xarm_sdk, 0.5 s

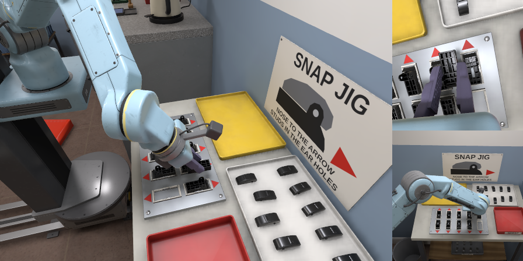R 496 -520 63, 55 -2 -84, -4 -100 1, 21. Camera 431 -810 442, 16 72 -68, 97 -23 -2
arm.set_servo_cartesian([496.1, -520.4, 62.6, 179.6, -33.2, -1.9])
arm.set_gripper_position(246)

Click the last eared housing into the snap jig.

arm.set_servo_cartesian([417.4, -550.1, 44.1, 179.9, -33.0, 0.1])
arm.set_gripper_position(0)
